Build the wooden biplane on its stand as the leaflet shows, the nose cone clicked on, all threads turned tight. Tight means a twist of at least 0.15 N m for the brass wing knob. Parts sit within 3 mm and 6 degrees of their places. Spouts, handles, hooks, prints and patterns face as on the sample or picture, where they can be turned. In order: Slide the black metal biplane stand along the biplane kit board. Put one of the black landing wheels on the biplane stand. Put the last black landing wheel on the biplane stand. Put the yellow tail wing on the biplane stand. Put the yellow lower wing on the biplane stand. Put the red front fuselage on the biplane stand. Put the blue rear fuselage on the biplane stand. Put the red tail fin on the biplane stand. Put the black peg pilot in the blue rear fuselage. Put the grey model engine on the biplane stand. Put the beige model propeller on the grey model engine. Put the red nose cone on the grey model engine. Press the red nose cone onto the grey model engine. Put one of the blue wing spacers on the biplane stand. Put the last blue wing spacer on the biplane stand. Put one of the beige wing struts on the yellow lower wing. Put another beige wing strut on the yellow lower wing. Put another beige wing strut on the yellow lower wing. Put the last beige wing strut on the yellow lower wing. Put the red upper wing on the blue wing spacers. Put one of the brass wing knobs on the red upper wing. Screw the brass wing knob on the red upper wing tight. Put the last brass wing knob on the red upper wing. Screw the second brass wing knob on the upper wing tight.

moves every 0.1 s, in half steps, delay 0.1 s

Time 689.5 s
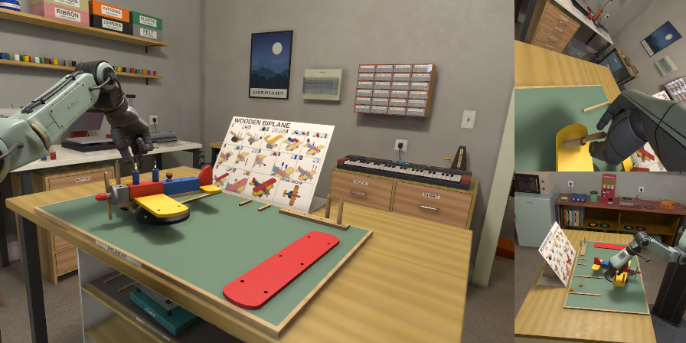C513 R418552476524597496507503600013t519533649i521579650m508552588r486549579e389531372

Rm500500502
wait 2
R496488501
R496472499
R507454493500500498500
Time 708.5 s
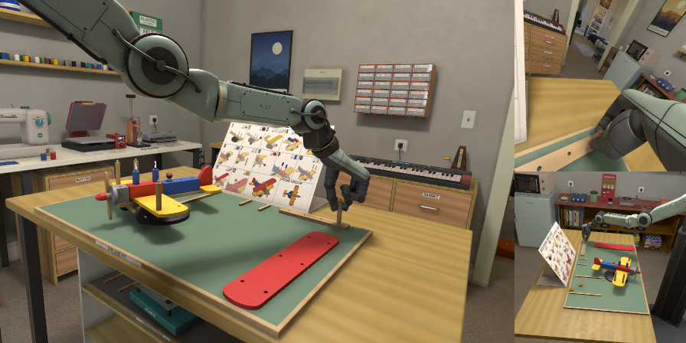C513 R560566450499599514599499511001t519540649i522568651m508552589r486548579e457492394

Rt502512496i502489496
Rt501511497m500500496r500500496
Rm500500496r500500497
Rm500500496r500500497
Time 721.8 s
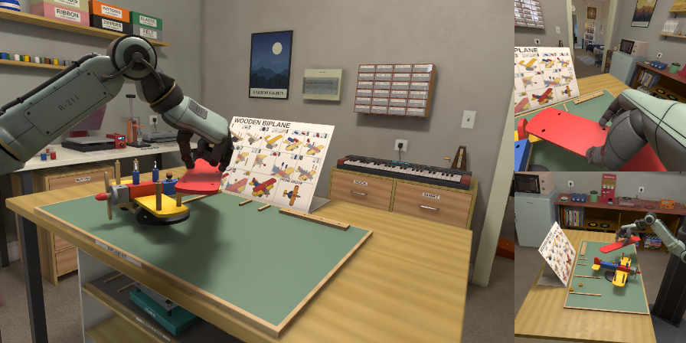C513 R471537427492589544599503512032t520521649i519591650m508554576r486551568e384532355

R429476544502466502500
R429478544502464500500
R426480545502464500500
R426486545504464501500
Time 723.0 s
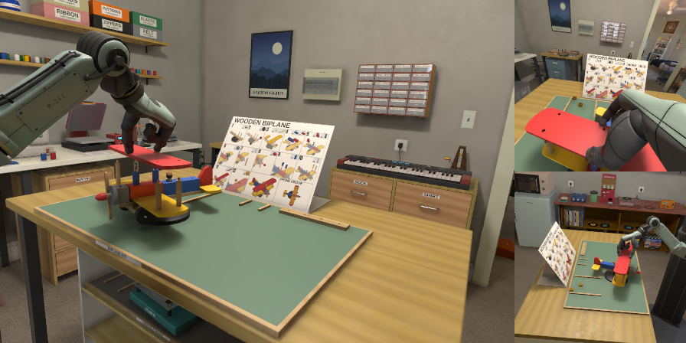C513 R434536449469588536575499566032t520522649i519591650m508554576r486551568e381532352

R500506500
hold
hold
hold
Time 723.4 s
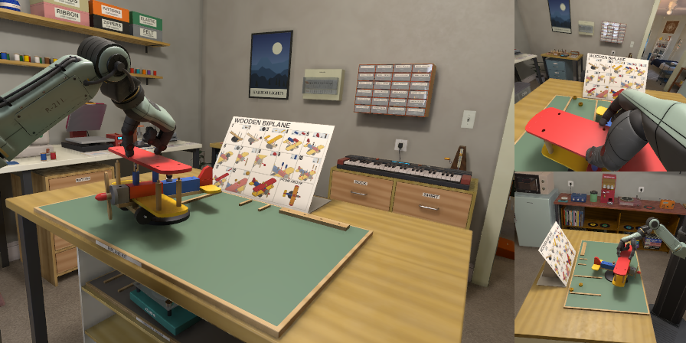C513 R434537449469588536575499566032t520522649i519591650m508554576r486551568e381532351

R500500500
R500504500
R500508500
R500506498
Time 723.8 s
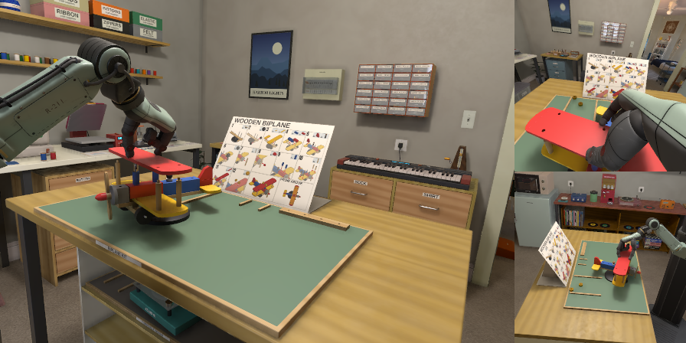C513 R434538449469588536575499566032t520522649i519591650m508554576r486551568e380532351

R500504498
R500506500
R500508500
R500508500
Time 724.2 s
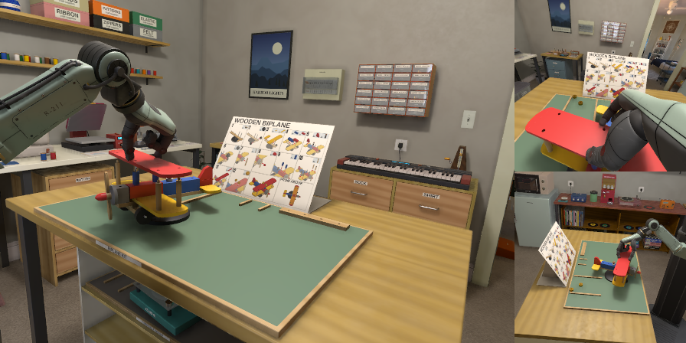C513 R434539449469588536575499566032t520522649i519591650m508554576r486551568e380532351

R500508500
R500508500
R500506500
hold
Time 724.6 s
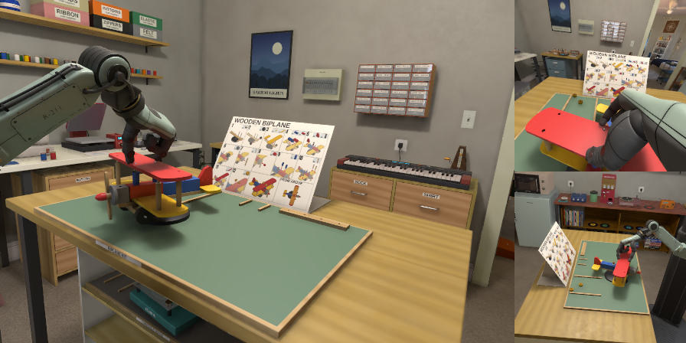C513 R434541449469588536575499566032t520522649i519591650m508554576r486551568e379532350

hold
hold
R500502500
R500506500
R500510498
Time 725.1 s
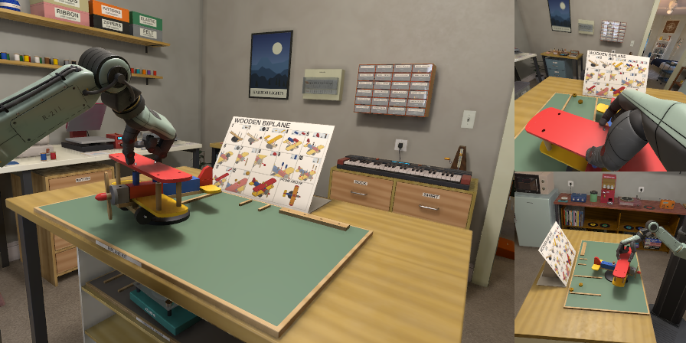C513 R434542449469588536575499566032t520522649i519591650m508554576r486551568e379532349

R500510498
R500508500
hold
R500502500
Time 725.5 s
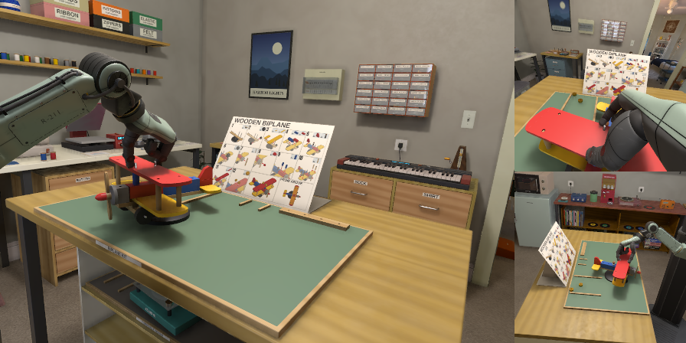C513 R434544449469588536575499566032t520521649i519591650m508554576r486551568e378532349

hold
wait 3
Rt502529493i505469493m500499502r500499502
Rt500512497i502487498m500499508r500499506
Rt499498499i501501500m500499508r500500508
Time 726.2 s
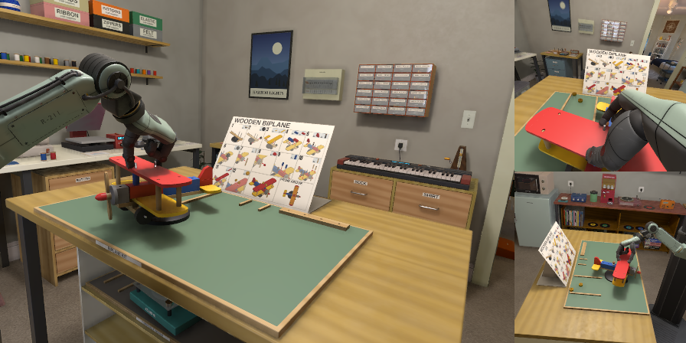C513 R434544449469588536575499566032t520521649i519591650m508553577r486551569e378532349

Rt499496500i500504500m500500507r500498510
Rt499496500m500500507r500499506
Rt499496500r500499503
hold
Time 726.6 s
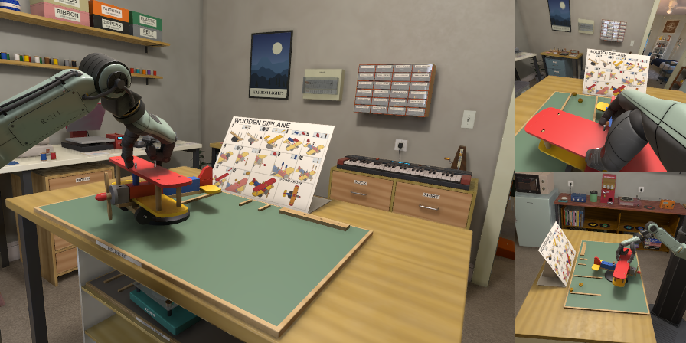C513 R434544449469588536575499566036t520519649i519594650m508553587r486549579e378532349

hold
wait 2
R502498498
R502494498
R503492496t500501500
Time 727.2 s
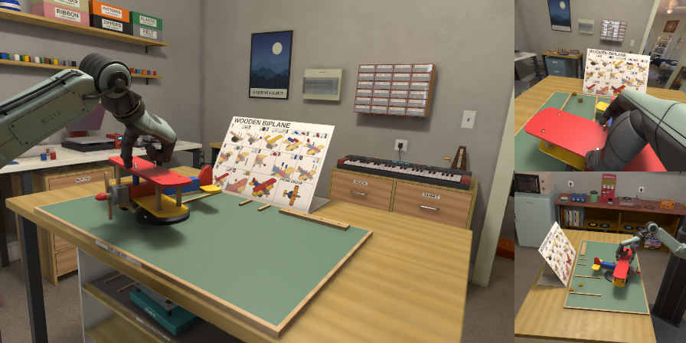C513 R434543449469588536575499566038t519516649i519595650m508553590r486549579e378532349

R503490494
hold
hold
hold
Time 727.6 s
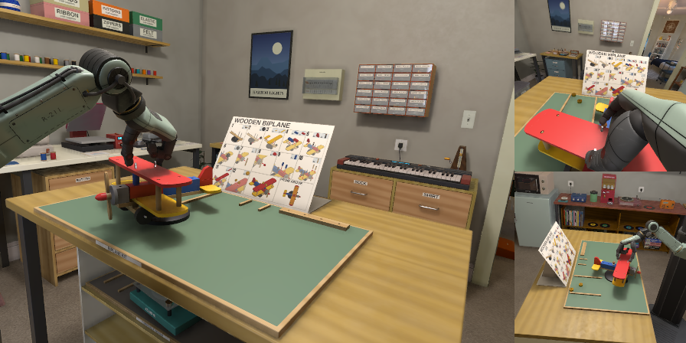C513 R435542448469588536575499566038t519517649i519595650m508553590r486549579e378532349

R505488497t500503500i500497500
R509476494t500506500i500495500
R517466509498496498500t500509500i500495500
R523464531495492495500t500504500i500494500
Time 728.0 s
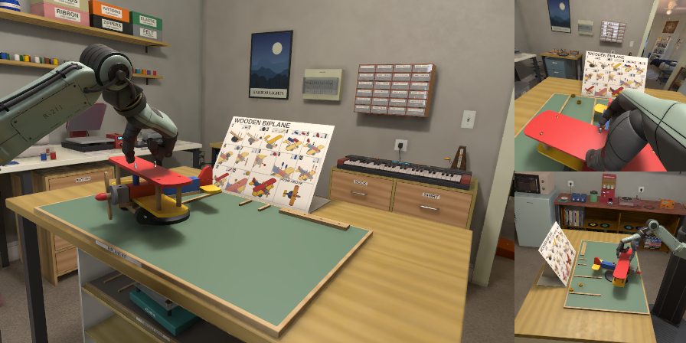C513 R436538448469588536575499566032t520521649i519591650m508553590r486549579e381532353

R521482561492490490500t500503500i500494500
R516502587492488488500t500503500
R510514598490486488500t500504499i500495499m500500499
R508518597490488488500t501514498i502486497m500500497r500500497
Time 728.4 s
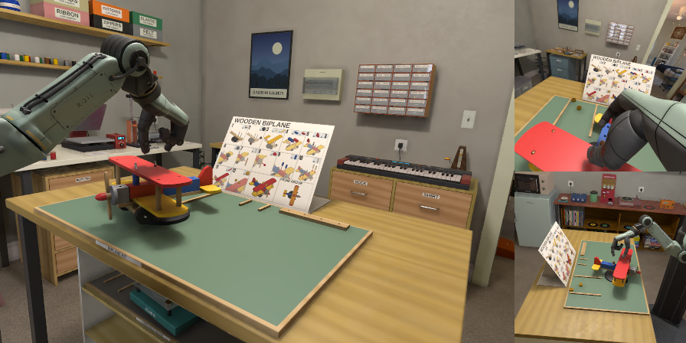C513 R441536462473592528569498573024t519526649i520585650m508553590r486549579e394531367

R507522595492488486500t500501500i500499500m499500500r500499500
R507526595492488486500t500497501i500504501m500500501
R507528595492488486500i499507501m500500502r500500502
R507530595494488487500
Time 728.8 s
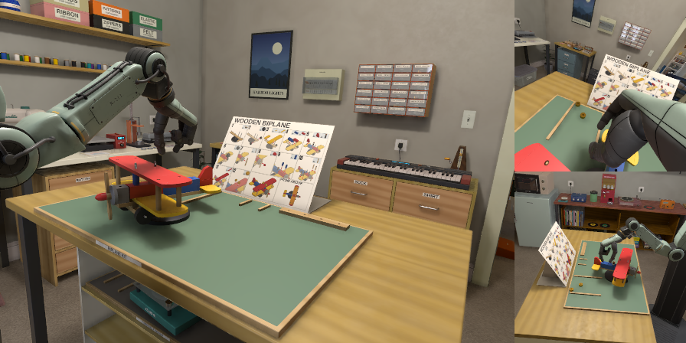C513 R442540481478596519562498579018t520530648i520582650m508552589r487548579e399529379

R505534594494488489500
R505534594492488488500
R505536593492490486500
R503538590494490487500
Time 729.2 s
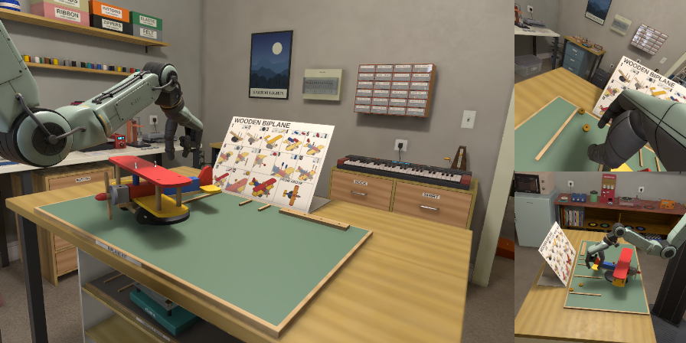C513 R444549504486599510553499585022t520528649i520584650m508552590r486548580e405520399

R502540586494488489500
R503542582496490489500
R502542574496492489500
R504542564496492489500
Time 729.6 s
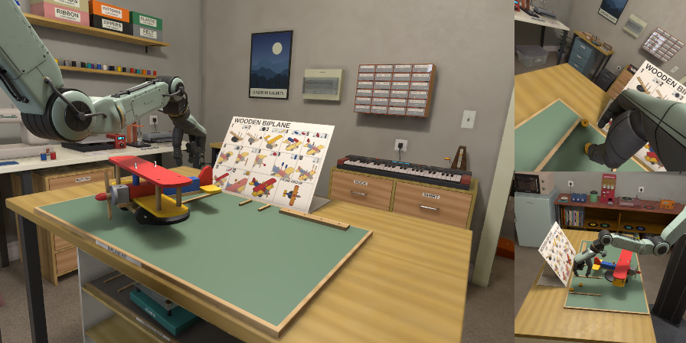C513 R445556521493600504546500589022t520528649i520584650m508552590r486548580e407513411

R502542555498492491500
R502546545499494494500
R502546533499496496500
R501536516
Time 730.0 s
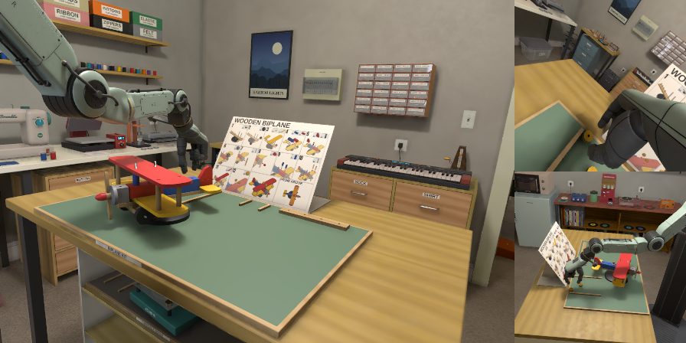C513 R446566533499600500541501591022t520528649i520584650m508552590r486548580e409503423

R501524504502500498500
R500518498
R500512498
hold
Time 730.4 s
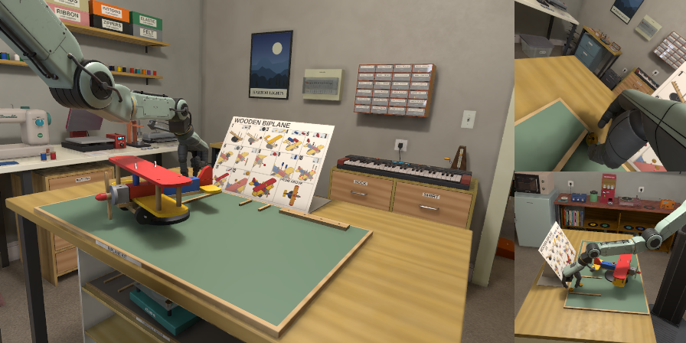C513 R446572535500600500540500592022t520528649i520584650m508552590r486548580e410500426

R500502500
hold
hold
R500500500
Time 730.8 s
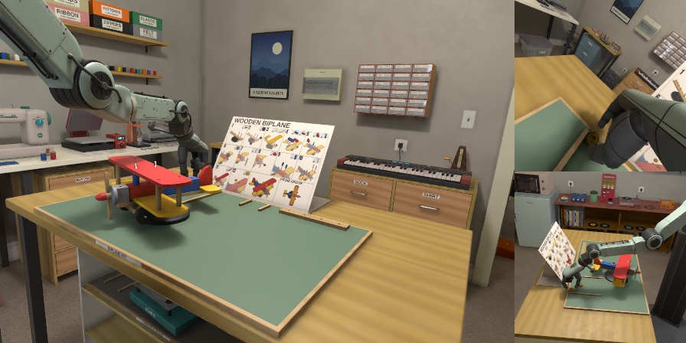C513 R446573536500600500540500592022t520528649i520584650m508552590r486548580e410500426

R500510500
R500520498
R498522498
R500518500
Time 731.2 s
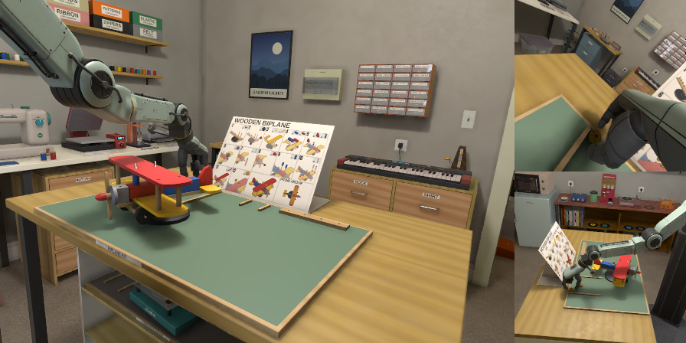C513 R446576535500600500540500592022t520528649i520584650m508552590r486548580e410499427

R500510500
hold
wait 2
Rt500504500i500498500
Rt500508500i501494500
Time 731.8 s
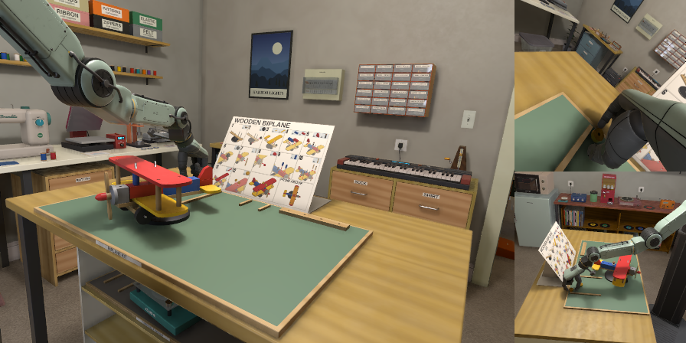C513 R446577535500600500540500592021t520528649i520584650m508552590r486548580e410499427

Rt500511500i501491500
Rt500512500i501489501
Rt500502500i499500500
Rt500503498i500497498m500500499r500500499
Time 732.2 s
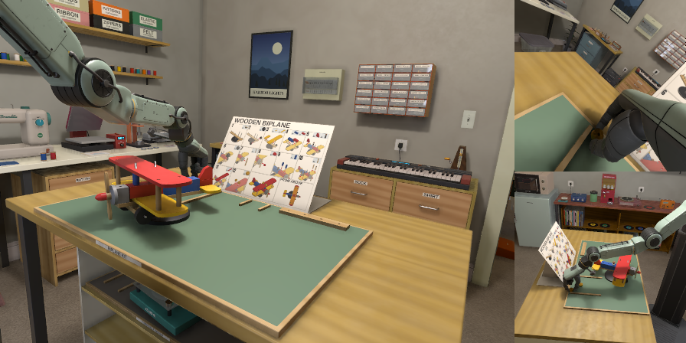C513 R446577535500600500540500592009t520537650i521577651m508552590r486548580e410499427

Rt501507497i501494497m500499496r500500496
R500502500t501508497i502491497
Ri501492498m500500496r500500496
Rt500508498i501491498m500500496r500500497
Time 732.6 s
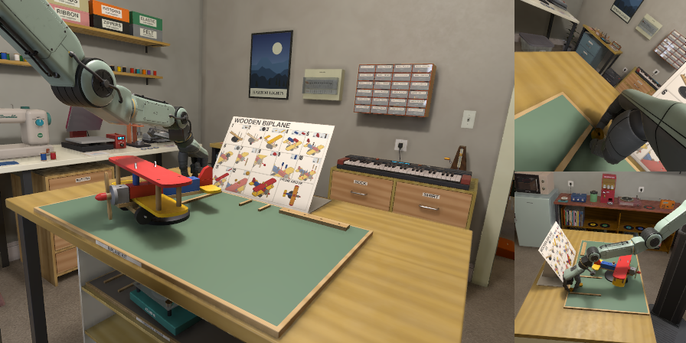C513 R446577535500600500540500592008t520538648i521577649m508552586r486549576e410499427

Rm500500496r500500497
Rm500500496r500501497
hold
R500494500m500500496r500501497
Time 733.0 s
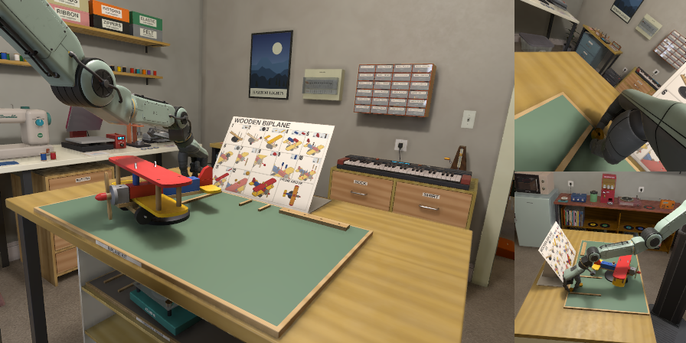C513 R446577535500600500540500592008t520538648i521577650m508552581r486549572e410499427

R500482500
R499464496m500501497r500501497
R497452481
R497446471
